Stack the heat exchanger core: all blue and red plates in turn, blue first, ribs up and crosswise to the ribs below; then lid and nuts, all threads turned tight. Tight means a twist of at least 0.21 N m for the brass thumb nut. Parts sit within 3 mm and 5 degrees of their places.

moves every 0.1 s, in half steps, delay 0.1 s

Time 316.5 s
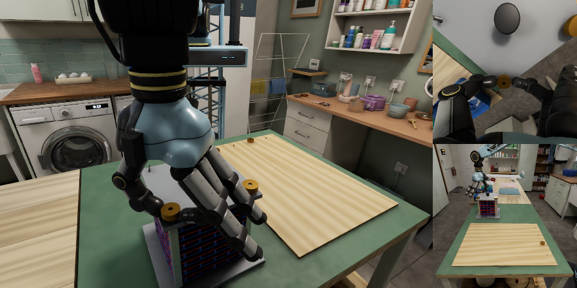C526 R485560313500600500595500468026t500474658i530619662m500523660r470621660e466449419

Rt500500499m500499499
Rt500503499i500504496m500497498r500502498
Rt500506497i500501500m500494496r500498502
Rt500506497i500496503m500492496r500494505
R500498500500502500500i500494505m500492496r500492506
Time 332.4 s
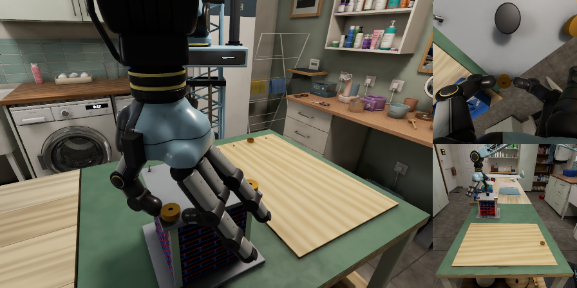C526 R484560313500600500595500468033t500471658i530625657m500527660r470615665e466450419

hold
Rt500504500m500496500
Rt500498500m500496500
Rm500496501
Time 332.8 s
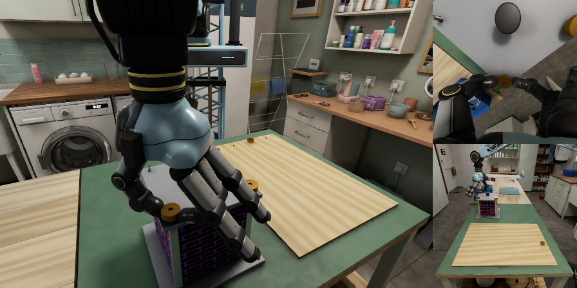C526 R484560313500600500595500468025t500475658i530625657m500522660r470619662e466450419

Rt500501499i500499501m500498499r500505496
Rt500505498i500494505m500496497r500501499
Rt500507497i500493506m500493495r500496503
Ri500492506r500493506
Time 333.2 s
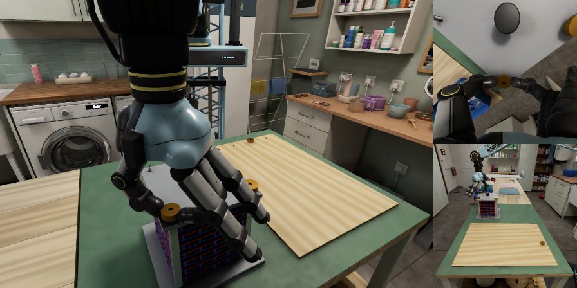C526 R485560313500600500595500468024t500474658i530623658m500521659r470620661e466450419

R500500500500512500500t500506498i500492506m500492497r500493505
R500500500500540500500i500492506r500496503
R500498500500566500500i500492505r500496503
R500498500500580500500i500492505r500495503
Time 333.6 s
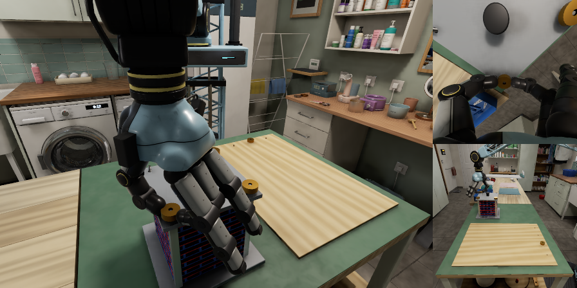C526 R484560313500600500590500455022t500475657i530613666m500520659r470611668e467449419

R500500500500586500500i500492505r500498502
R500500500500588500500i500492505
R500500500499588502500i500492505r500497502
R500500500499588502500
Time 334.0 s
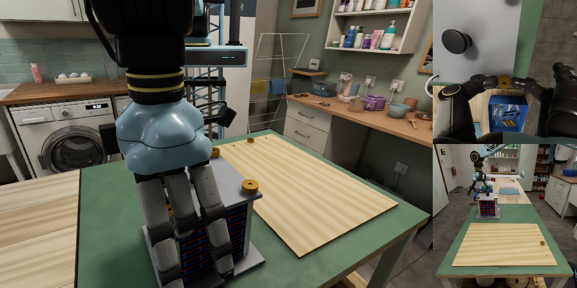C526 R484560313500600500538500407022t500475657i530602673m500521659r470608670e471448419

R500500500500588500500
R500500500500588500500e516500499
R500500500500588500500r500500499
R500500500500588500500
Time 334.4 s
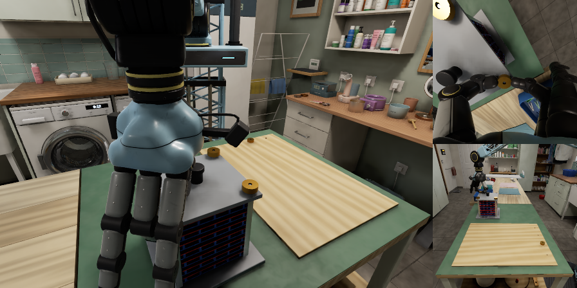C526 R484560312500600500472500404022t500475657i530598675m500521659r470604673e476447419

R500500500502588501500r500499500
R500500500502588501500m500491496r500495503
R500500500500588500500r500493503
R500500500499588502500
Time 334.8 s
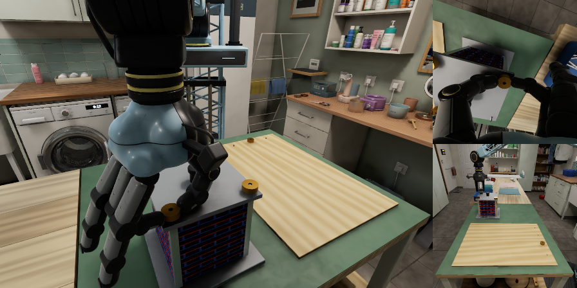C526 R484560313500600500418500442022t500475657i530598676m500521659r470601674e481448419

R500500500499588502500
R500500500500588500500r500498501
R500498500500588500500
R500500500502586501500
